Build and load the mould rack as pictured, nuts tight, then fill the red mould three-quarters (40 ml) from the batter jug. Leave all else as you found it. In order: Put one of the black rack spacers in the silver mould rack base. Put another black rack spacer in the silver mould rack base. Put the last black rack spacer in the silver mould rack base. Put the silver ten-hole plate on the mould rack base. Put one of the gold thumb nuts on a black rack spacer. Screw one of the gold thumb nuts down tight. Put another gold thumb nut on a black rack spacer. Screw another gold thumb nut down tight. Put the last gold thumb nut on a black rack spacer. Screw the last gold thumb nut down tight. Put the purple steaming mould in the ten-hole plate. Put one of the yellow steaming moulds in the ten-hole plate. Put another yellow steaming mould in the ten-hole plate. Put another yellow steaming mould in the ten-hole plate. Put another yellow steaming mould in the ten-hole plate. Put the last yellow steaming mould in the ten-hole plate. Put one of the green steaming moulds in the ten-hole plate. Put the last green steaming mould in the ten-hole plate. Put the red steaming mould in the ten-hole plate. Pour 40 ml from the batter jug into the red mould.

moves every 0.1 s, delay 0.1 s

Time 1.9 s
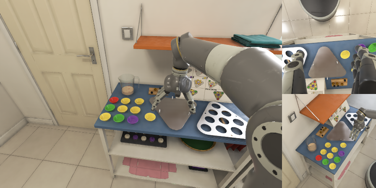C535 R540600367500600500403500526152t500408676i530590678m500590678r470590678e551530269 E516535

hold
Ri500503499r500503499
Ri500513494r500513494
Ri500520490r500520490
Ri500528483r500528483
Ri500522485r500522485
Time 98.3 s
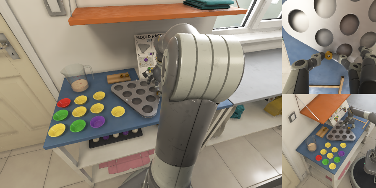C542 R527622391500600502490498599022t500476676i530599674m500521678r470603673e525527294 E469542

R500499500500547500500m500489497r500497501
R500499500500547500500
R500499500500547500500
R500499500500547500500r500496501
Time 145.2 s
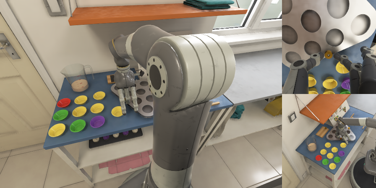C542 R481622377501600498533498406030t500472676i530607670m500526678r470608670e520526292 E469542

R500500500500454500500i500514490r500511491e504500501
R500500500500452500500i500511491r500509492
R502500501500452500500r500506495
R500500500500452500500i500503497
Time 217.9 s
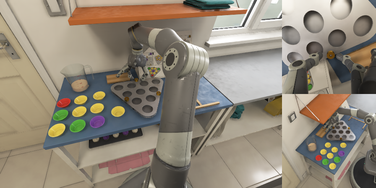C542 R494621423498600501403498523047t500466676i530624657m500536679r470625657e532543331 E469542

R491490475500501500500m500513499
R487497462t500489500
R484500454
R483500452500501500500
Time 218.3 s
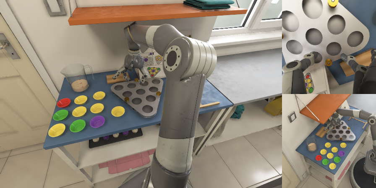C542 R489618408498600502403498524075t500450676i530624657m500549678r470625657e531535318 E469542

R483501452
R482500452499501501500
R482500453
R480500453499501500500
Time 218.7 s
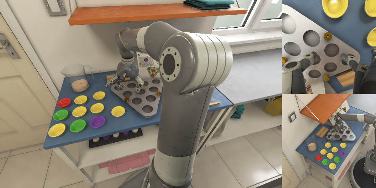C542 R483619390497600502403497526076t500449676i530624657m500549678r470625657e526529303 E469542

R477501455
R474501457499501500500
R472500459
R470500460499501501500
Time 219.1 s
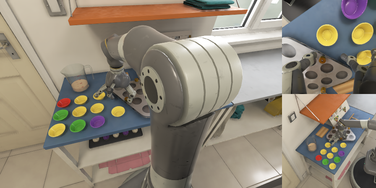C542 R471619368498600502404497527076t500449676i530624657m500549678r470625657e516525281 E469542

R468501460
R469501460e485502469
R471500462500501500500
R472500464
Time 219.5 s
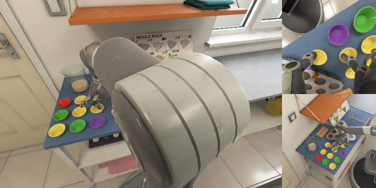C542 R459619352497600502404497528076t500449676i530624657m500549678r470625657e511525270 E469542

R478501471e501500488
R485501481
R493500491
hold
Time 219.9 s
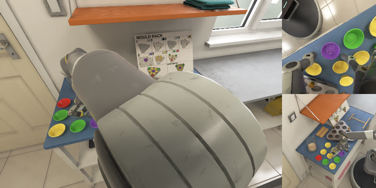C542 R451620341497600502404497529076t500449676i530624657m500549678r470625657e509526262 E469542

hold
hold
R497506501
R495512502
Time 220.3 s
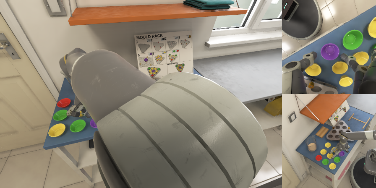C542 R450621341497600502404497529076t500449676i530624657m500549678r470625657e509526263 E469542

R496515502
R499513500
R500507500500501501500
hold
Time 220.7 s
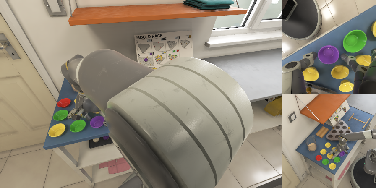C542 R449626341497600502404497529076t500449676i530624657m500549678r470625657e510525267 E469542

R500500500500500500500
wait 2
Rt500504500m500496500
Rt500505500m500495500
Rm500495500
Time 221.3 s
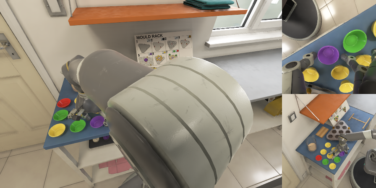C542 R449626341497600502404497529074t500450676i530624657m500547678r470625657e510525268 E469542

Rt500505500m500495500
Rt500505500m500495500
Rt500502500m500497500r500499501
R500498500t500502499i500498502m500495499r500496503
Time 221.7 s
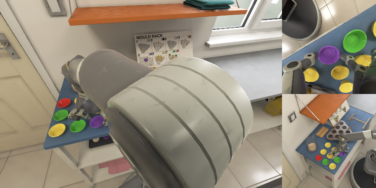C542 R449626341497600502404497529067t500454676i530624657m500544678r470625657e510525268 E469542

R501490500t500503499i500497503m500494499r500495505
R503481502i500496504r500494505
R511477511i500495505r500493506
R520479522i500493505
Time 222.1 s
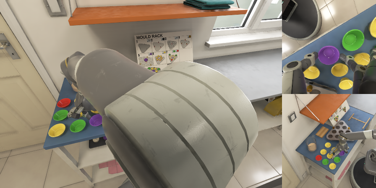C542 R450620342497600502404496529066t500454676i530621660m500544678r470619662e510526265 E469542

R528483530i500492506r500496503
R532487534r500500499
R533492536i500495503
R534497537r500498501
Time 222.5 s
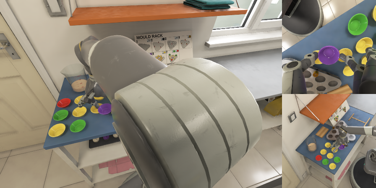C542 R461614353496600502404496529066t500454676i530614665m500544678r470614666e512525269 E469542

R534499537i500498502r500496503
R535500537
R534500536500501500500
R534500536
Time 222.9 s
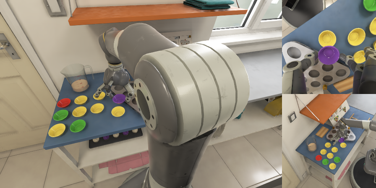C542 R475613370496600501404496529066t500454676i530612667m500544678r470612667e516525280 E469542

R534502536501501499500
R534505536
R531509534e518507529
R529512531e519508527
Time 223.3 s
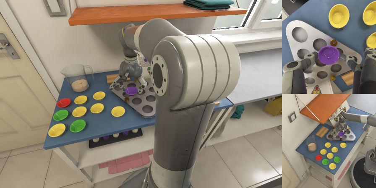C542 R492614388497600501405497530066t500454676i530611668m500544678r470611668e524527297 E469542

R523511523
R514508515
R506504508
hold
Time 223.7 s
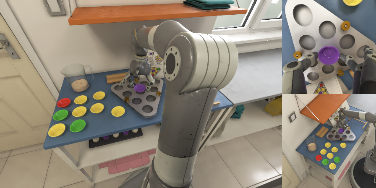C542 R501618397497600501405497531066t500454676i530611668m500544678r470611668e528529304 E469542

hold
hold
R500505499
R501510499
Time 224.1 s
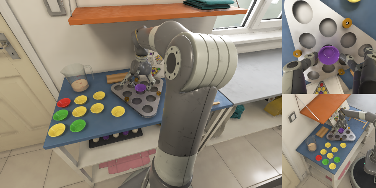C542 R500618398497600502405497530066t500454676i530611668m500544678r470611668e528529303 E469542

R501511500
R500509500
hold
R500502500i500501499m500496500
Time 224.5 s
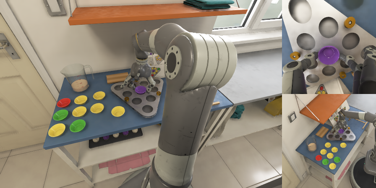C542 R501623397497600501405497531066t500454676i530611668m500544678r470611668e529529304 E469542

R500502500t500501500i500500499m500499500
Rt500499500i500500501m500501500
Rt500497500m500502500
Rt500496500m500503500
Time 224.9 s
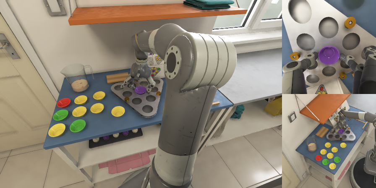C542 R501623397498600501405497531068t500454675i530611668m500546678r470611668e528529304 E469542

Rm500502500
hold
Rt500496501
R500500500t500494501m500502500
R499492498
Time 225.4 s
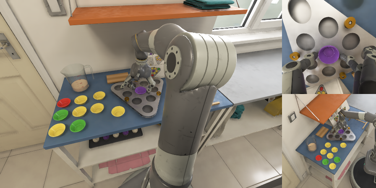C542 R501623397498600501405497531073t500451676i530611668m500547678r470611668e528529304 E469542

R496485494t500495500
R486488481t500499500i500506495r500506496
R476496468t500501500i500510492r500510493
R471500461500499500500i500511491r500510492
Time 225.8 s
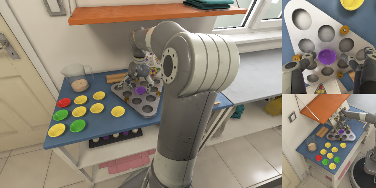C542 R495619389497600502405497530078t500447676i530615665m500549678r470616664e524527296 E469542

R470500459i500509493r500507494
R469501459r500504496
R469501458499499500500i500503498
R470501459
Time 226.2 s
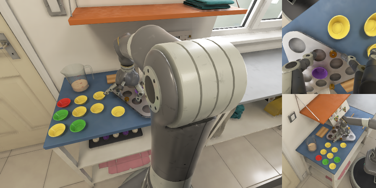C542 R483619373497600502405497530077t500448676i530624658m500549678r470619662e518525284 E469542

R473501463
R479501472i500501499
R485501481499499501500i500502498e491501484
R492500490
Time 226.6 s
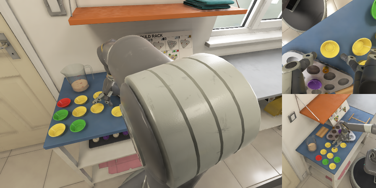C542 R472620358497600502404497528077t500448676i530623659m500549678r470620661e511525268 E469542

hold
hold
R500500501500500500500
R500500500
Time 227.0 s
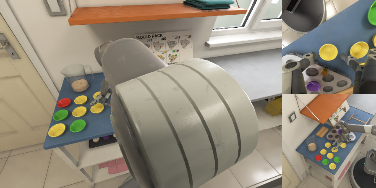C542 R472620357497600502404496528077t500448676i530623659m500549678r470620661e511525268 E469542

R500501500
R501506501
R501512501
R500514501
R500512500
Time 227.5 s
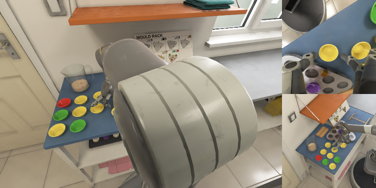C542 R472623357497600501404497528077t500448676i530623659m500549678r470620661e511525270 E469542

R500507500
hold
R500500500
Rt500504500i500502498m500496500
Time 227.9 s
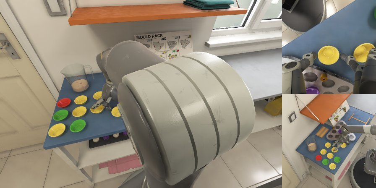C542 R472626357497600501404496528077t500448676i530623659m500549678r470620661e512525271 E469542

Rt500510500m500495500
Rt500505500m500495500
Rt500505500m500495500
Rt500501500m500499500
Rt500503499i500501499m500496499r500503497
R500498500i500498501r500501499
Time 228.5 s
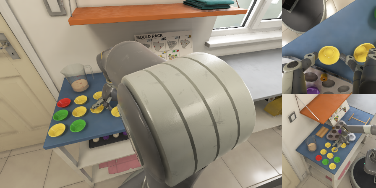C542 R472626357497600502404496528067t500454676i530622660m500544678r470620661e512525271 E469542

R500490501t500504499i500497502m500495499r500499501
R499483503i500498502
R493483514500499500500r500499500
R487487527500497500500i500502498
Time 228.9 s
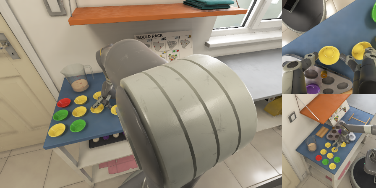C542 R471621359497600502404496528066t500455676i530615665m500544678r470618663e512525272 E469542

R484492537499496500500
R485494541500496500500i500501499r500495503
R494497544500495500500
R506498545501495500500
